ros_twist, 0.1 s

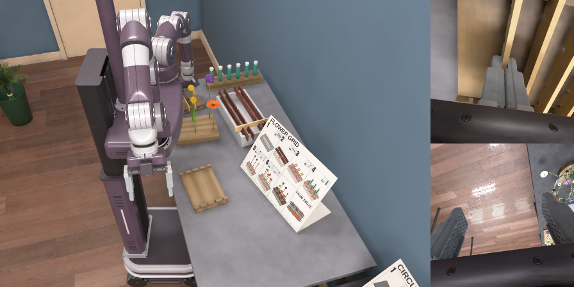R 102 -496 575, 5 -35 -94, 99 14 0, 94. L 132 569 42, 0 0 -100, -92 -39 0, 5. Base. Camera 276 -1140 1442, 0 69 -72, 100 0 0

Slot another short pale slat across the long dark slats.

right_twist: {linear: {x: 0.000, y: 0.000, z: 0.000}, angular: {x: 0.00, y: 0.00, z: 0.00}}
right_gripper: {position: 0.094}
left_twist: {linear: {x: 0.095, y: -0.008, z: 0.132}, angular: {x: 0.01, y: 0.00, z: -0.33}}
left_gripper: {position: 0.000}
cmd_vel: {linear: {x: 0.000, y: 0.000}, angular: {z: 0.00}}
